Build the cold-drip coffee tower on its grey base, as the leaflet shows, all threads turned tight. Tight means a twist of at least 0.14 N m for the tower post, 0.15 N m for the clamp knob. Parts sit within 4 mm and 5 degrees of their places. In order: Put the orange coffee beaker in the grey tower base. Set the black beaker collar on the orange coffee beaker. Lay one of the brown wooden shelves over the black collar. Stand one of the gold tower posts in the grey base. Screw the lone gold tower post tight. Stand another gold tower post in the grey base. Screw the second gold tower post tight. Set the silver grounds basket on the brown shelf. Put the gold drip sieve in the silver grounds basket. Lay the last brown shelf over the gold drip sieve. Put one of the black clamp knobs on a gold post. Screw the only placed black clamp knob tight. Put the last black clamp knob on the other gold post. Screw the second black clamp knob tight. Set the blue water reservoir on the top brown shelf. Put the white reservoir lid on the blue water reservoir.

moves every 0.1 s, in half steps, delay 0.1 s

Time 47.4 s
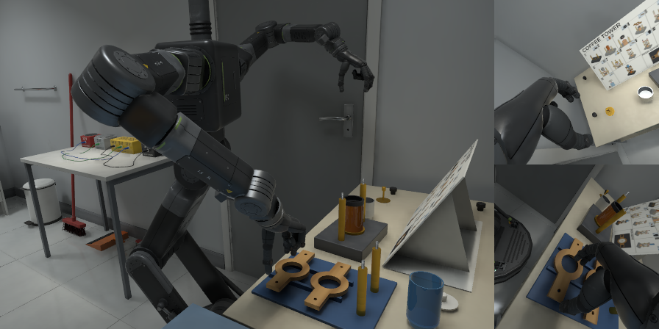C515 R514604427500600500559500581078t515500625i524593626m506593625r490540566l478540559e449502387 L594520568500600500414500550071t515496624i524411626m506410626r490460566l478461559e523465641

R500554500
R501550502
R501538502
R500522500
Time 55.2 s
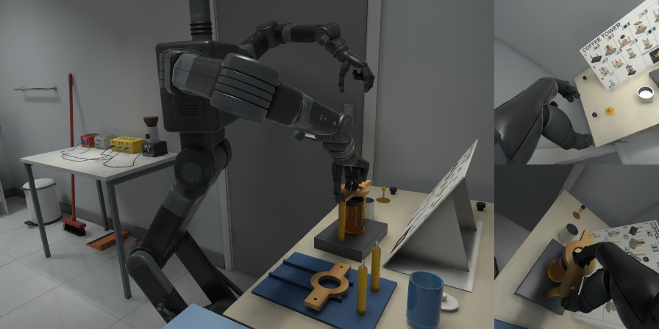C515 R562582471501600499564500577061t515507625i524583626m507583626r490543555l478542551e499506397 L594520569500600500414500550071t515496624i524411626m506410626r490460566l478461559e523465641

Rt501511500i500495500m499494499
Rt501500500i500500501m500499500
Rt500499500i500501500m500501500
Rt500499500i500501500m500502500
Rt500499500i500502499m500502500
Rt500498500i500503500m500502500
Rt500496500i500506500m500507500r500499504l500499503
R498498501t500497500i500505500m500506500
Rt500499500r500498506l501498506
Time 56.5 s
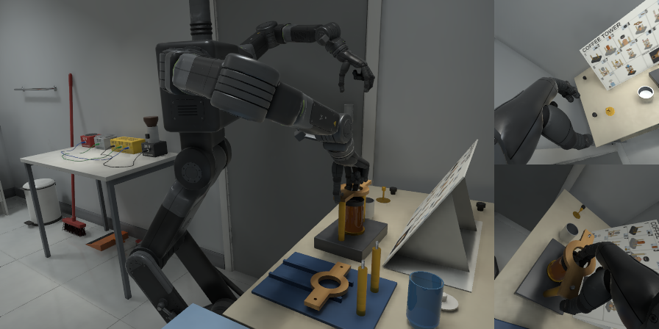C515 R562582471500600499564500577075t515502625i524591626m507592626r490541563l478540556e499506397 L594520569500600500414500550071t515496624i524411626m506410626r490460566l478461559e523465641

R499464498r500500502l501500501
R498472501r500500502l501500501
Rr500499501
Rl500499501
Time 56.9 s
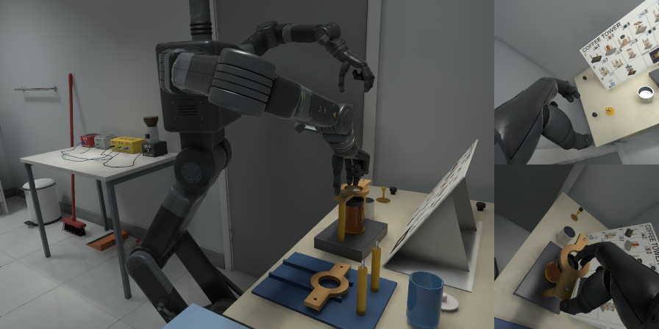C515 R562576470501600499564500577075t515502625i524591626m506592626r490541565l479540558e498504396 L594520569500600500414500550071t515496624i524411626m506410626r490460566l478461559e523465641

hold
R499498498
hold
R499496498t500501500i500499500m500497500
R497484495t500507500i500493500m500492500
R497470488500502500500t500510500i500490500m500488500
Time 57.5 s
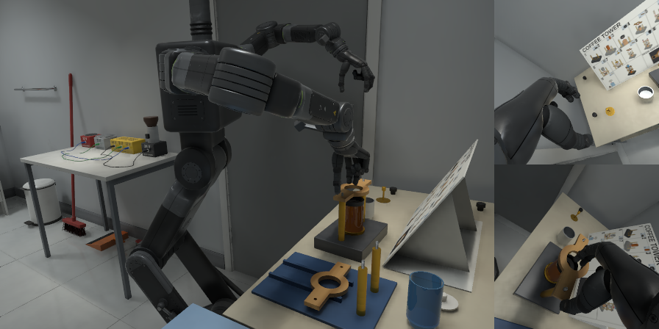C515 R562576470501600499564500577073t515502625i524590626m506590626r490540566l479539559e498504396 L594520569500600500414500550071t515496624i524411626m506410626r490460566l478461559e523465641

R494462462500504500500t500510500i500490500m500488500
R490468436500506500500t500509500i500489500m500488500
R484482411502508499500t500509500i500489500m500494500e432488473
R482494396502510499500t500509500i500494500m500494500e426492474
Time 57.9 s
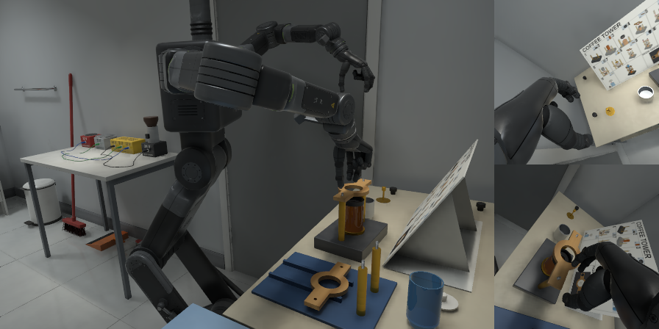C515 R561570462501600499566500575046t515515625i524576626m506574626r490540566l479539559e492501393 L594520569500600500414500550071t515496624i524411626m506410626r490460566l478461559e523465641

R482506387500510500500t500500499i500497499m500497499e426496477
R482512387500510500500t500507498i499494498m500493498r500500499l500500499
R483518389501510502500t500503500i500499500m500499500r500500501l501500500
R484520391501512502500t500507499i500498500m500498500r500500499
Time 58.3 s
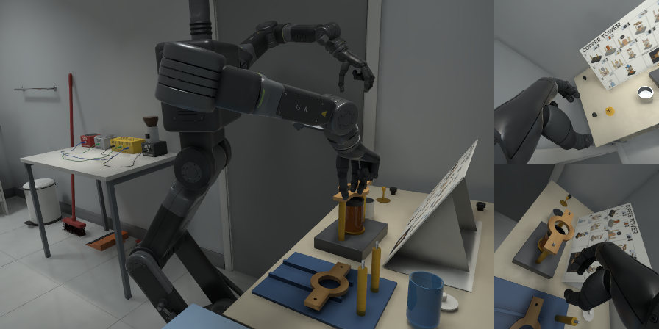C515 R558571441501600500571499571031t515522624i523568624m506568624r490540565l478539559e478500389 L594520568500600500414500550071t515496624i524411626m506410626r490460566l478461559e523465641

R484524391500512500500t500499501i500502501m500502501r500500501l500500501
R484526391500512500500t500499500
R483530394498510501500
R484534395498510501500
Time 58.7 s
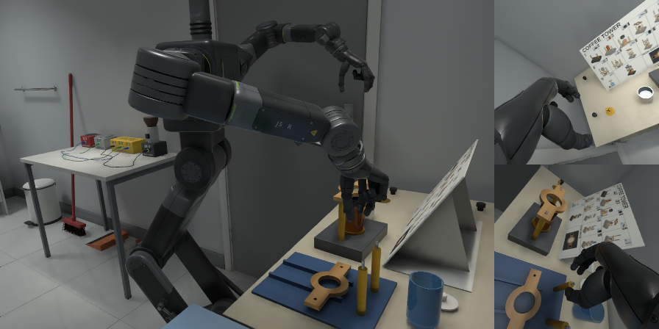C515 R555576420501600501576499565032t515523624i523570626m506570625r490540566l479539560e468502387 L594520568500600500414500550071t515496624i524411626m506410626r490460566l478461559e523465641

R488536409500508500500
R490538425500506500500e496506500
R494534450500504500500e507502500
R495530473e505506501
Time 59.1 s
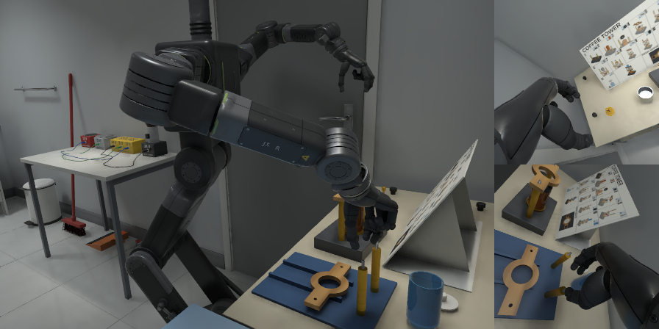C515 R553583404500600501579499561032t515523624i523570626m506570625r490540566l478539560e465504387 L594520568500600500414500550071t515496624i524411626m506410626r490460566l478461559e523465641

R499518491e505508501
Re503502501
hold
R498498501
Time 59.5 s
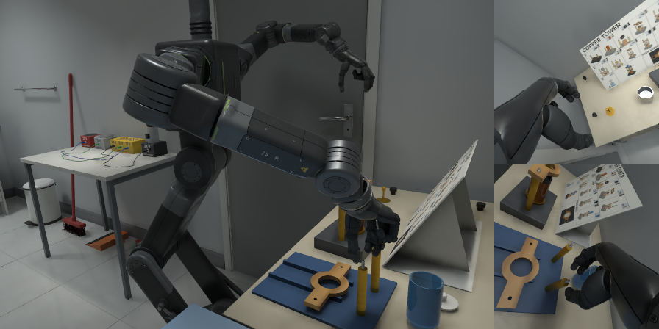C515 R553587401500600501579500561032t515523624i523570626m506570625r490540566l478539560e466505387 L594520568500600500414500550071t515496624i524411626m506410626r490460566l478461559e523464641

hold
R498506501
R497520502
R497536502498500501500
R497548502
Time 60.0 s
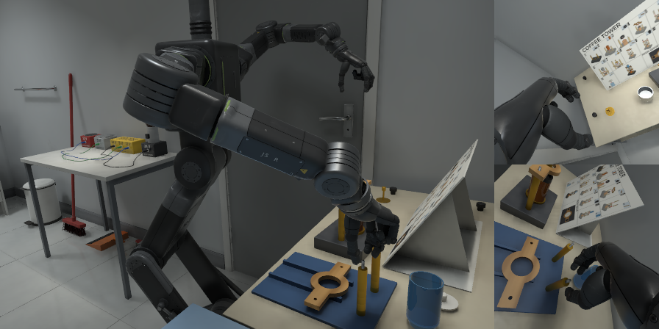C515 R553588401500600500579500561032t515523624i523570626m506570625r490540566l478539560e467505387 L594520568500600500414500550071t515496624i524411626m506410626r490460566l478461559e523464641

R499548503
R499544503
R500530500
hold
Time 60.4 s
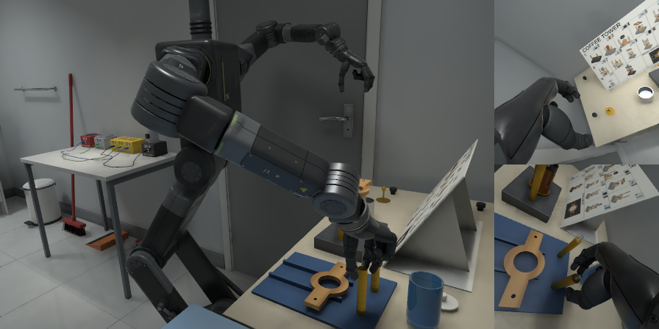C515 R552597402500600500579500561032t515523624i523570626m506570625r490540566l478539560e470509388 L594520568500600500414500550071t515496624i524411626m506410626r490460566l478461559e523464641

R500502500
hold
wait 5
Rt500504501i500494500m500495500
R499498503
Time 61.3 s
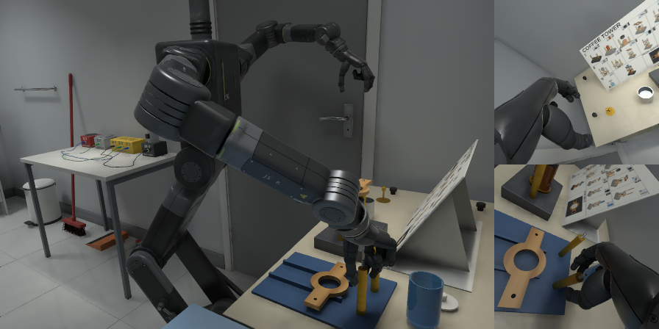C515 R552599402500600500579500561032t515523624i523570626m506570625r490540566l478539560e470510388 L594520568500600500414500550071t515496624i524411626m506410626r490460566l478461559e523464641

Rt500505500i500494500m500495500
Rt500506500i500494500m500495500
Rt500506500i500494500m500495500
Ri500494500m500495500
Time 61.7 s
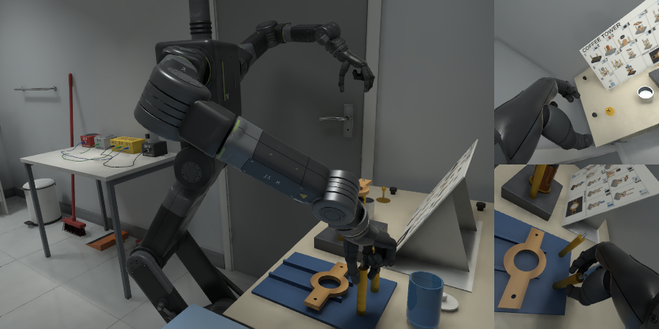C515 R552599402500600500579500561017t515530625i523561626m506563626r490540566l478539560e470510388 L594520568500600500414500550071t515496624i524411626m506410626r490460566l478461559e523464641

R500498500t500506500i500494500m500495500
Rt500501500m500497500
Rt500507497i499497498m500498498r500500499l500500499
Rt501513495i499495497m500496497r500500497l501500497
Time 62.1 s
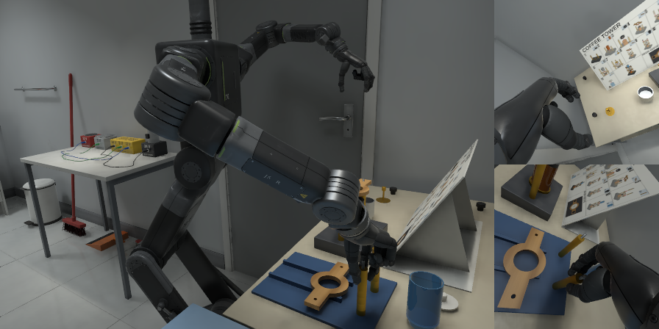C515 R552599402500600500579500561012t515531625i524557626m506559626r490540566l478539560e470510388 L594520568500600500414500550071t515496624i524411626m506410626r490460566l478461559e523464641

Rt501517494i499494497m500494497
Rm500493497r500500497l501501497
Rt501514496r500500497l501501497
Rr500500497
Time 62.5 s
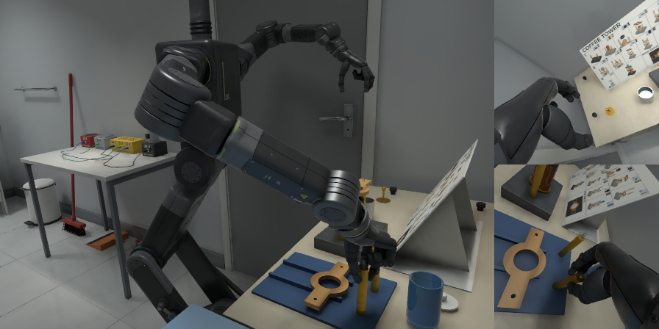C515 R552600402500600500579500561010t515534624i524557625m506560625r490540563l479539556e470510388 L594520568500600500414500550071t515496624i524411626m506410626r490460566l478461559e523464641

Ri498493498r500500497l500500498
hold
Rr500501497l500500498
R498494501
R498480501
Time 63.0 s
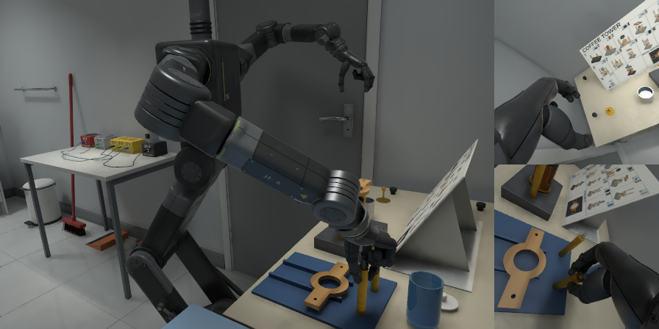C515 R552600402500600500579500561010t515534624i524557626m506560625r490540559l479540553e470510388 L594520568500600500414500550071t515496624i524411626m506410626r490460566l478461559e523464641

R498460501r499501499l500501499
R500432504499498498500
R503410512499496498500
R504396530500492500500t502514496r500501499l500501499
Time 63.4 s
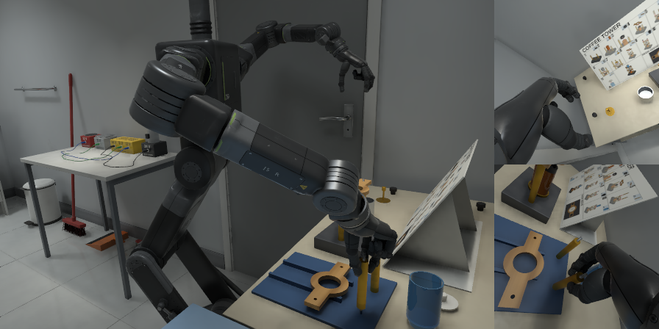C515 R552593402500600499579500561010t515534624i524557626m506560625r490541557l479541552e468507387 L594520568500600500414500550071t515496624i524411626m506410626r490460566l478461559e523464641

R504396549500490500500
R507402570500488500500e493472497
R510410583502488499500e503472498
R511422593502486499500e514482501
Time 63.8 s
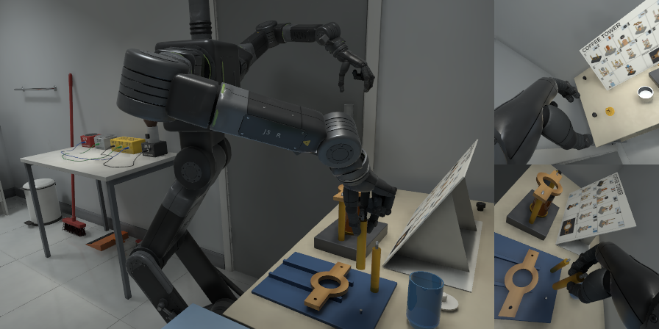C515 R553574410501600499575500566010t516534624i524557626m506560625r490542556l478542551e464502386 L594520568500600500414500550071t515496624i524411626m506410626r490460566l478461559e523464641

R511430601500486500500e522488501
R512438607500486500500e536486502
R516442609500488500500
R522446610502488499500
